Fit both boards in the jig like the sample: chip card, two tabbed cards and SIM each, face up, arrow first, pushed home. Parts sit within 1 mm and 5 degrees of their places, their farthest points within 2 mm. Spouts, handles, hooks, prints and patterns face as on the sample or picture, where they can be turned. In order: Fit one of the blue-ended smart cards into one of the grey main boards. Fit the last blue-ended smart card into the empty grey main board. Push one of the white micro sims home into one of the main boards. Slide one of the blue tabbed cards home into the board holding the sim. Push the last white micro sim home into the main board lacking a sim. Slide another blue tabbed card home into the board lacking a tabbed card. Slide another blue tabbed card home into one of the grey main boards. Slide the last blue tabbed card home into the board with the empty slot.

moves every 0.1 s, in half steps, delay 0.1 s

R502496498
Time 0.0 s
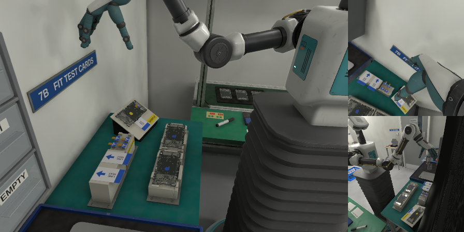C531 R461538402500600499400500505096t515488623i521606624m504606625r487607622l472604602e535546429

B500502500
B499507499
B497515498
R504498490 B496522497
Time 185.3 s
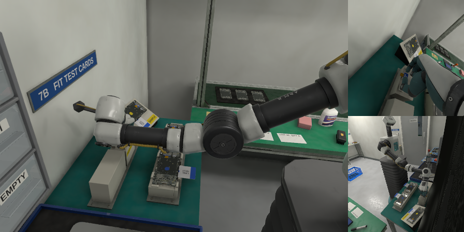C531 R456625419487599509514493599007t518531606i518563608m507543574r490540566l478539559e536580366

R492508500
R498504498
hold
hold
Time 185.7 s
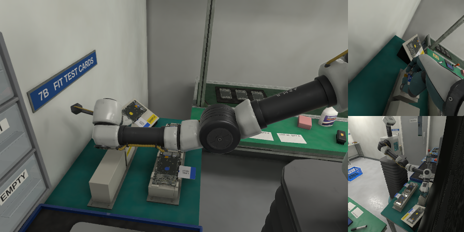C531 R454627420486599510514492599007t518531606i518563608m507543574r490540566l478539559e534577367

hold
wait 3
R504496498
hold
hold
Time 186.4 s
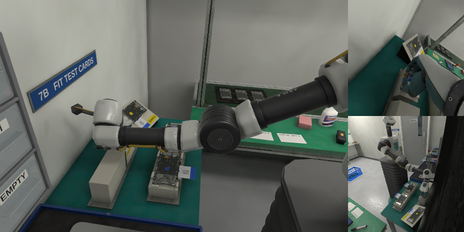C531 R454628420486599510514492599007t518531606i518563608m507543574r490540566l478539559e534577367

hold
Rt500504501i501495500
hold
Rt500504500i501495500
Ri501495500
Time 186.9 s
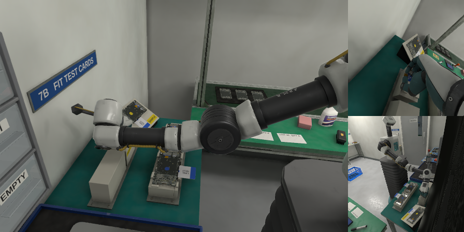C531 R454628420486599510514492599003t518534607i518559608m507543574r490540566l478539559e535577367

Ri500495500
Rt499497500i500495500
Rt500499499i500498498
Rt500501499m500500498r500500498l501500498
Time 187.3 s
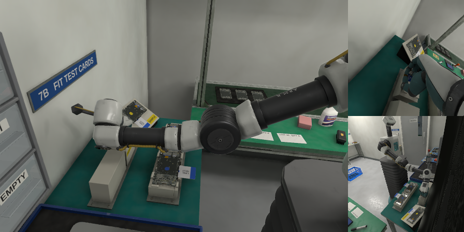C531 R454628420486599510514492599000t517534607i519554609m507543574r490540566l478539559e535577367

Rt500504499i500499499m500500497r500500497
Rl501500498
Rm500500498r500500498l500501498
hold
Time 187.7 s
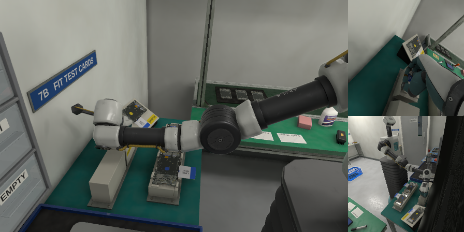C531 R454628420486599510514492599000t517535606i519555608m507544571r490540563l479539557e535577367

Rm500500499
hold
hold
R502484496
R504474496500498500500
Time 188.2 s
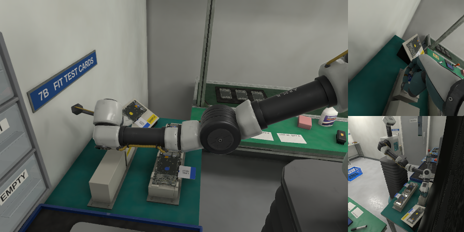C531 R454628420486599510514492599000t517535606i519555608m507544570r490540562l479540556e535577367

R514472492500486500500
R528480489500474500500
R536482487500468500500
R541480485502462502500
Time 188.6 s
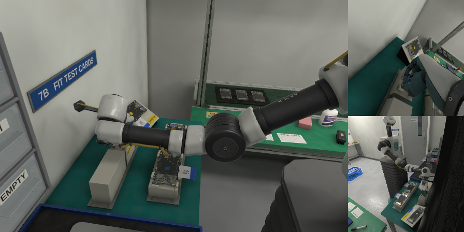C531 R456624418485599508504492600000t517535606i519555608m507544570r490540562l479540556e540584366

R545478481502454502500
R551480480502448500500
R553486480502440500500
R553496480500434502500
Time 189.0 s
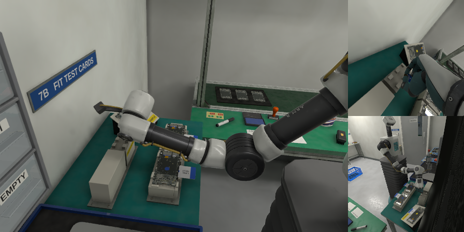C531 R466620415483598504472491596000t517535606i519555608m507544570r490540562l479540556e554598365

R553502480500430502500
R551504480502430502500
R551506480502430500500
R551504480500430500500
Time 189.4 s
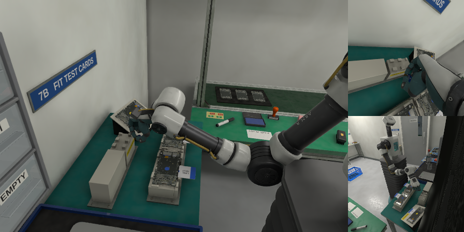C531 R476621411482598496431490571000t517535606i519555608m507544570r490540562l479540556e572608372

R551504480500430502500
R551506478500432502500
R553512476500432500500
R557520476500432500500
